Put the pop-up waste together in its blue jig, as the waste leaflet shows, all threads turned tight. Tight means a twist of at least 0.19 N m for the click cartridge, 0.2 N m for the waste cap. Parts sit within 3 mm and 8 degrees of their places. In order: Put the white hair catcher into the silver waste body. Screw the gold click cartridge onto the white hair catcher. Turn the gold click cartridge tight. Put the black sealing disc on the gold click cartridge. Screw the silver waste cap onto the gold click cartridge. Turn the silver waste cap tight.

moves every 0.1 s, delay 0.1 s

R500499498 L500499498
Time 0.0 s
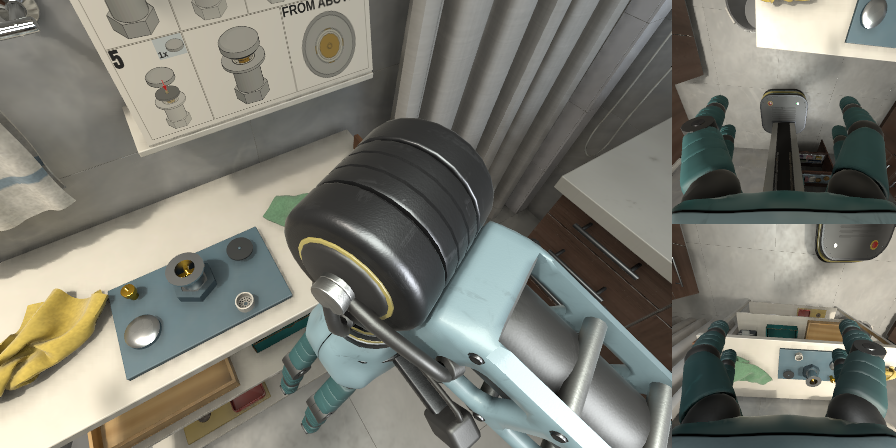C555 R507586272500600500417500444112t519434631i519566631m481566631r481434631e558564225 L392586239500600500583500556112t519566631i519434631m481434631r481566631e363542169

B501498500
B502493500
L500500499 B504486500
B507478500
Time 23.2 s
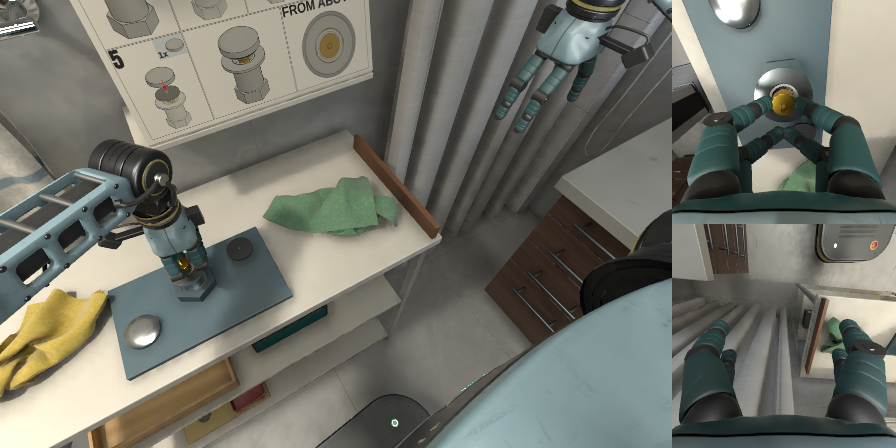C555 R581586368500600500418500443112t519434631i519566631m481566631r481434631e632564321 L440634324499600500472500596018t518517631i519482630m481494627r481506627e424562252

L497501486500576500500i501525489
L495501487499576500500t500484494i501525489m500512494
L492501488499575500500i501525489
L490501490499575500500i501525489
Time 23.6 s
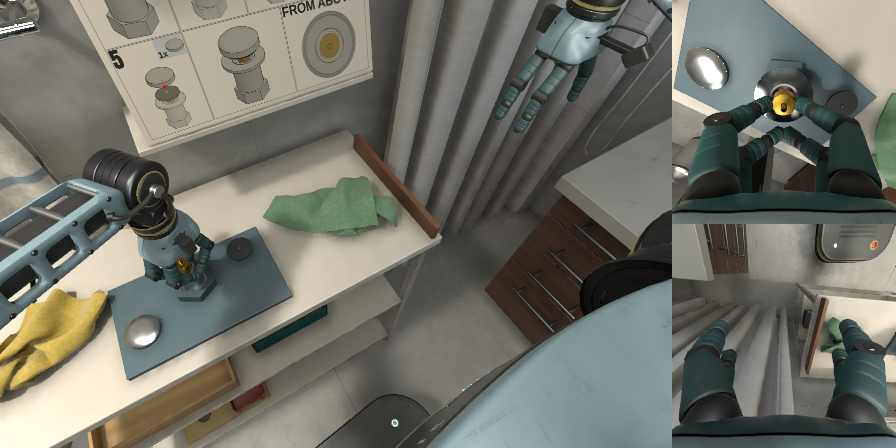C555 R581586368500600500418500443112t519434631i519566631m481566631r481434631e632564321 L440634320499600500555500583018t518517631i519482630m481494627r481506627e421562248

L489501492500575500500e495498493
L488502494500575500500
L487501497499575500500i501524489m500511494
L487501500499576500500
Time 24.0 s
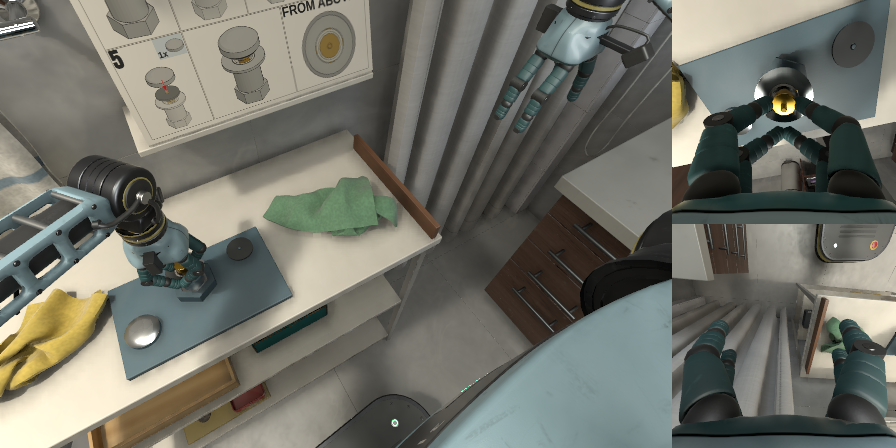C555 R581586368500600500418500443112t519434631i519566631m481566631r481434631e632564321 L436634318500600501599500512018t518517631i519483630m481494627r481506627e420562245

L487501502499576500500
L489502505500576500500
L490502507500575500500
L493502508500575500500
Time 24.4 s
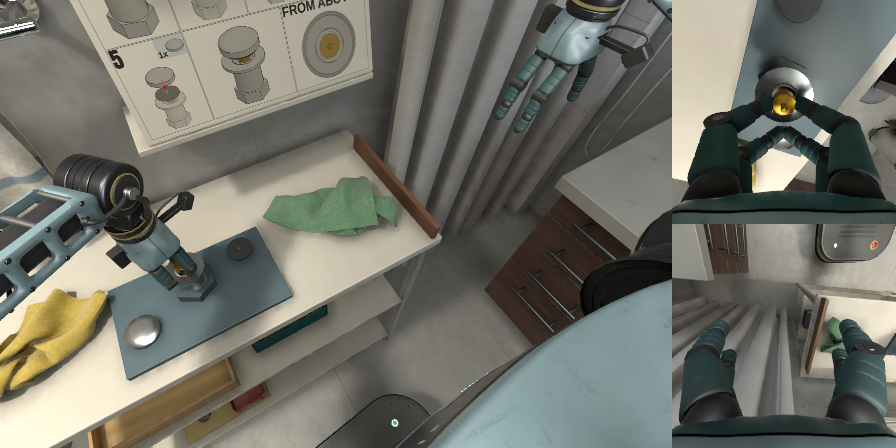C555 R581586368500600500418500443112t519434631i519566631m481566631r481434631e632564321 L433634320500600500573500432018t518517631i519483630m481494627r481506627e420562245

L495502509500571500500
L497501506500551501500
L498501503500528501500
hold
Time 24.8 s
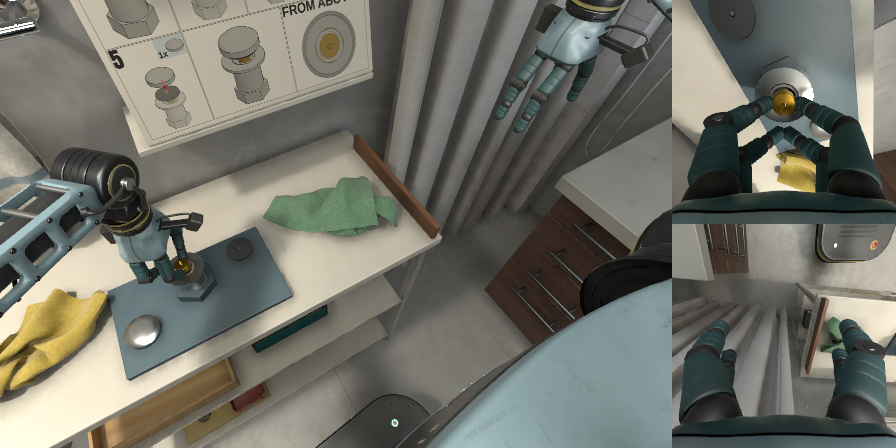C555 R581586368500600500418500443112t519434631i519566631m481566631r481434631e632564321 L431634322501600500510500400018t518517631i519482630m481494627r481506627e421564247

hold
L499502499500501500500
hold
hold
hold
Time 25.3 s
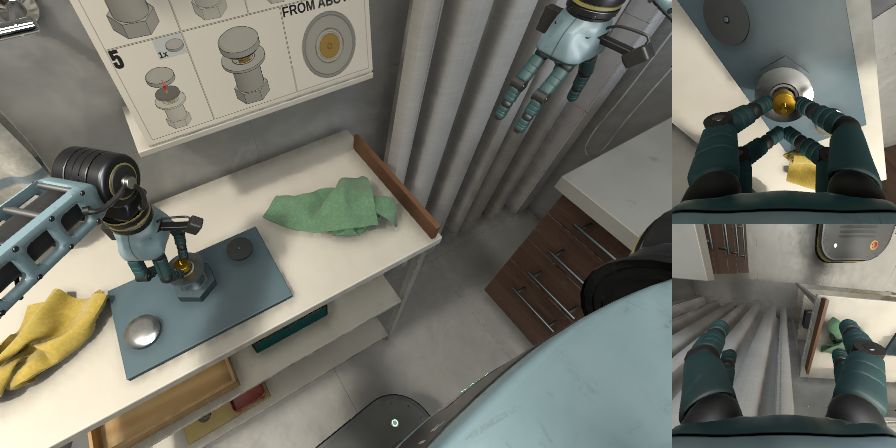C555 R581586368500600500418500443112t519434631i519566631m481566631r481434631e632564321 L431634323501600500504500400018t518517631i519482630m481494627r481506627e421564248

L499500499
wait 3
L500500499
hold
hold
Lm500510494r500490494
Lt500489496i500517493m500507496r500494496
L499501499500501500500t500497499i500505498m500501499r500499499
L499502499500501501500t500501500i500499500m500497500r500503500
L500502499500500501500t500503500i500497500m500495500r500505500
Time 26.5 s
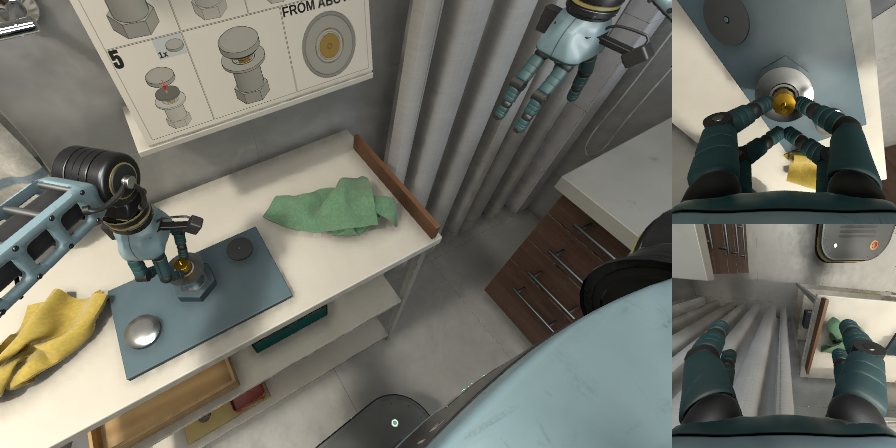C555 R581586368500600500418500443112t519434631i519566631m481566631r481434631e632564321 L431634323500600500504500400020t518518631i519482630m481494627r481507627e421564248

L500502498500498501500t500504500i500496500m500494500r500505500
L500501498500496500500m500496501
L500499497500489500500t500501500i500499500m500495501r500505501
L501498494500469500500m500493502r500507502
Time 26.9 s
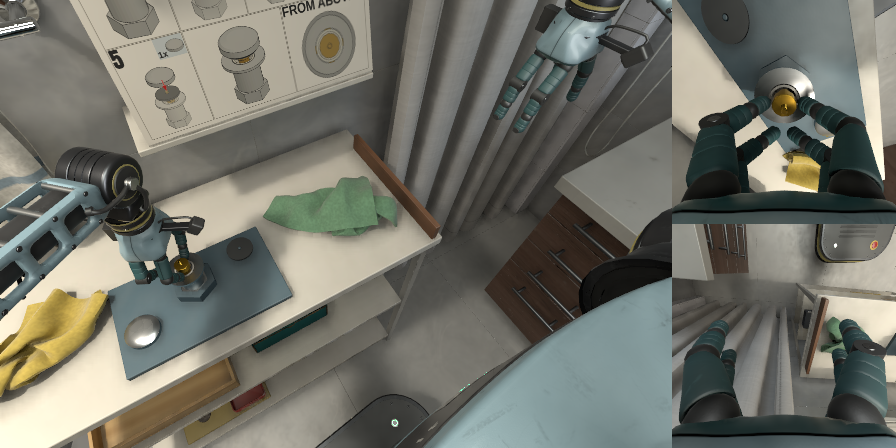C555 R581586368500600500418500443112t519434631i519566631m481566631r481434631e632564321 L431635323500600500506500400027t518522631i519478631m481488628r481512627e421564248

L502498491500448500500m500493502r500507503
L504499489500433500500m500493502r500507502
L506499489500427500500m500496502r500504502
L508498490500425500500m500497501r500503501
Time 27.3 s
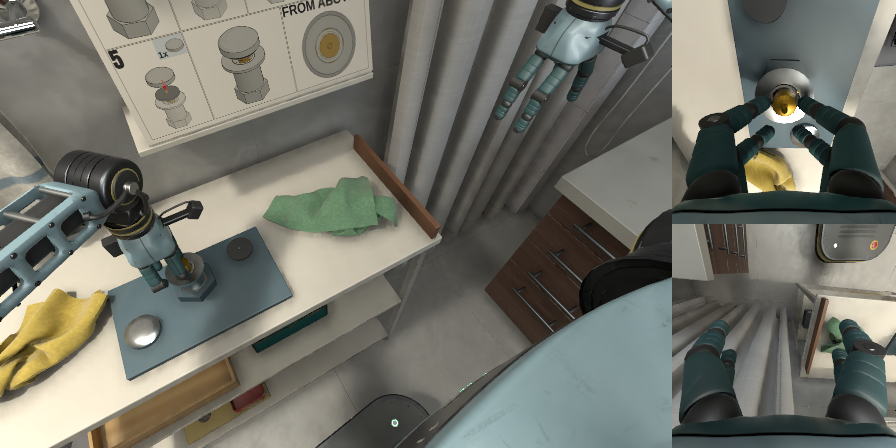C555 R581586368500600500418500443112t519434631i519566631m481566631r481434631e632564321 L432634320500600499560500420027t518522631i519478631m481481630r481519630e420564247

L510498492500425500500m500498501r500502501
L512499495500425500500e500496500
L512499498500425500500
L512499500501425500500
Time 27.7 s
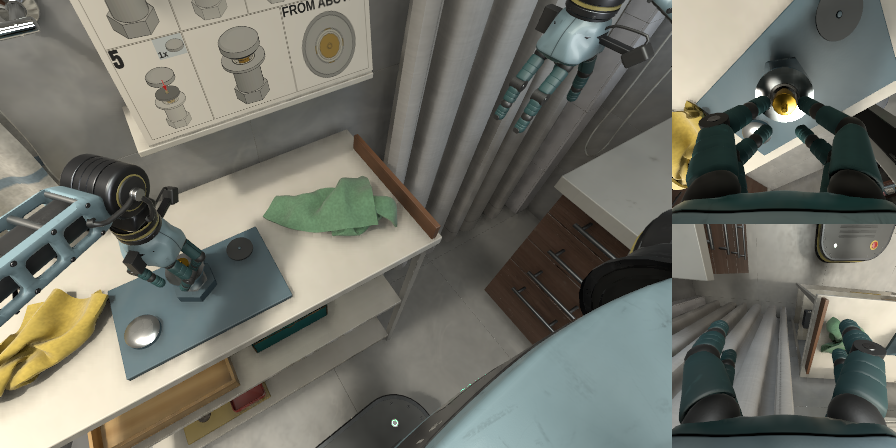C555 R581586368500600500418500443112t519434631i519566631m481566631r481434631e632564321 L435634318500600499600500494027t518522631i519478631m481479631r481521631e420563245

L511499503501425500500
L509500505501425500500
L508500507500425500500
L506500508500425500500
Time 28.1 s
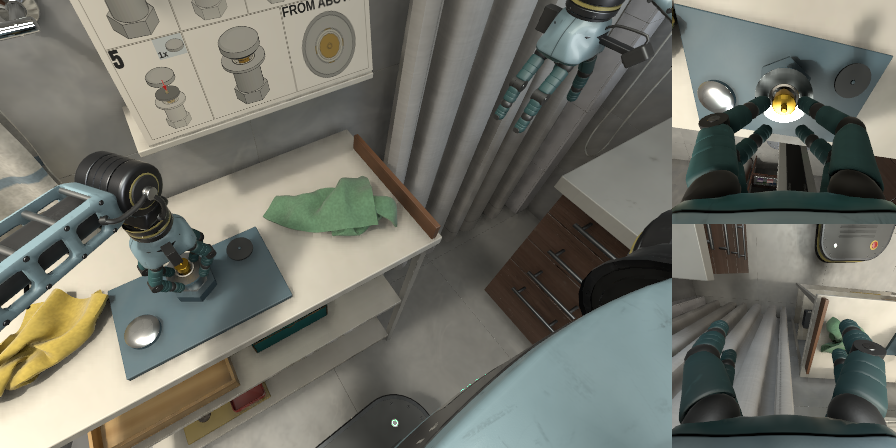C555 R581586368500600500418500443112t519434631i519566631m481566631r481434631e632564321 L439634320500600500569500572027t518522631i519478631m481478631r481521631e420563247

L505500510500425500500
L502499510501425500500e507499511
L499499511501425500500e507497510
L496499510501425500500
